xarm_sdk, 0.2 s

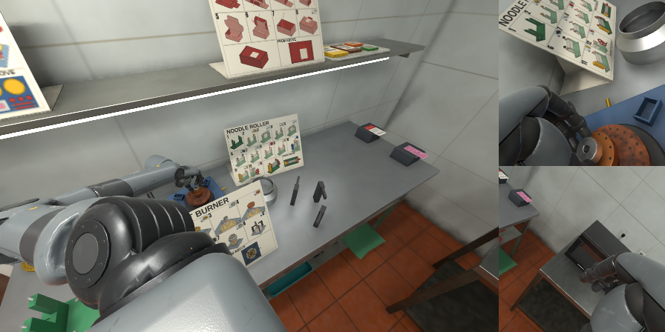R 510 -328 586, 0 0 -100, 100 0 0, 96, tips 17 -13 122, 29 106 123, 6 107 125, -18 107 121. L 226 668 120, -1 1 -100, -94 -34 0, 21, tips 15 -29 123, 26 -69 125, 6 -63 125, -13 -42 56. Base. Head 54 43. Camera 98 70 767, 43 60 -68, 81 -58 0
right.set_servo_cartesian([510.4, -328.1, 586.5, 180.0, 0.1, 90.1])
right.set_gripper_position(850)
right.move_thumb(16.8, -12.7, 121.9)
right.move_index(29.1, 106.0, 123.5)
right.move_middle(5.6, 107.0, 124.6)
right.move_ring(-18.0, 106.8, 121.1)
left.set_servo_cartesian([226.4, 667.8, 119.6, 179.7, 0.6, -69.8])
left.set_gripper_position(185)
left.move_thumb(15.3, -28.9, 123.4)
left.move_index(25.6, -69.4, 125.0)
left.move_middle(5.6, -63.2, 124.9)
left.move_ring(-13.4, -41.6, 56.4)
base.move(0.0, 0.0, 0.0)
head.move(54.5, 42.9)

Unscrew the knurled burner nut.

right.set_servo_cartesian([510.5, -330.1, 586.0, 180.0, 0.0, 90.1])
left.set_servo_cartesian([226.3, 664.9, 120.0, 179.6, 0.9, -77.1])
left.set_gripper_position(227)
left.move_thumb(15.8, -24.3, 123.4)
left.move_index(26.0, -73.4, 125.0)
left.move_middle(5.6, -67.7, 124.5)
left.move_ring(-13.5, -41.0, 57.4)
